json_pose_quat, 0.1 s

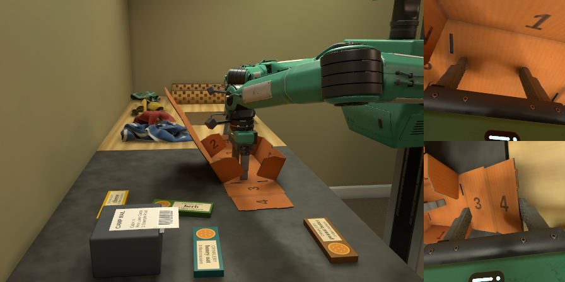R 519 -220 57, 29 41 -87, -5 -90 -44, 81. L 548 29 15, 1 0 -100, -4 -100 0, 90. Base. Camera 824 958 382, -20 -94 -28, -98 20 0
{"right": {"position": [0.519, -0.220, 0.057], "rotation": [0.221, -0.964, 0.055, -0.135], "gripper": 0.081}, "left": {"position": [0.548, 0.029, 0.015], "rotation": [0.000, 1.000, -0.020, 0.005], "gripper": 0.090}, "base": [0.000, 0.000, 0.000]}

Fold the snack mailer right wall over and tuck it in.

{"right": {"position": [0.521, -0.217, 0.069], "rotation": [0.297, -0.945, 0.059, -0.127], "gripper": 0.080}, "left": {"position": [0.547, 0.029, -0.001], "rotation": [0.000, 1.000, -0.021, 0.004]}}
